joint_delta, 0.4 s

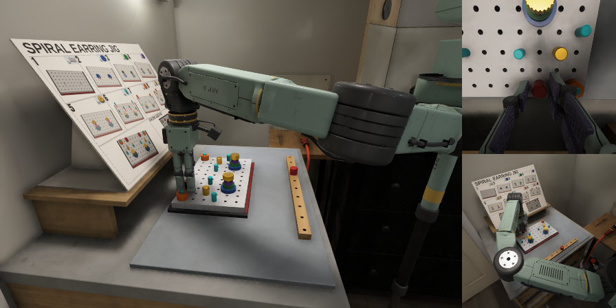R joints -50 101 86 86 79 95 143, 787 61 50, 0 0 -100, 0 100 0, 30. Torso joints 619. Base. Camera 601 588 345, 14 -91 -38, -99 -14 -1

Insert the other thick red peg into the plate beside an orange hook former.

R497523478502478522494505 B500500500
